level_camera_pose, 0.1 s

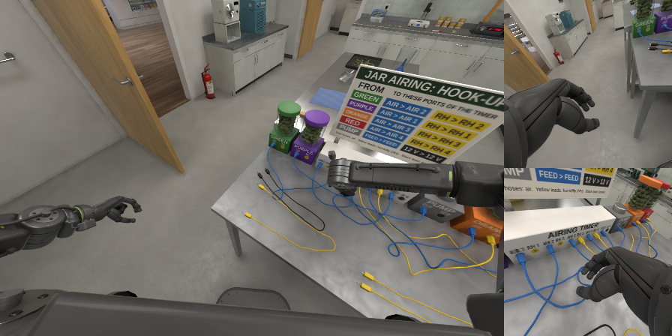R 318 534 358, -13 92 38, 99 15 -2, 21, tips 12 23 105, 20 56 105, 5 56 105, -8 34 55, -18 33 50. L -380 514 232, 37 93 1, 2 0 -100, 21, tips 12 -22 105, 20 -56 106, 5 -56 105, -8 -34 56, -18 -33 50. Base. Head 4 50. Camera 654, 0 77 64, 100 0 0
R579634340487592538599515498021t500500500i500500500m500500500r500500500l500500500 L405629308537593501502500400021t500500500i500500500m500500500r500500500l500500500 B500500500 E500500

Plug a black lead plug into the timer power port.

R557634348485592536598510515021i499500500 L405628308538593501502500400021i499499500r500500499l501500499
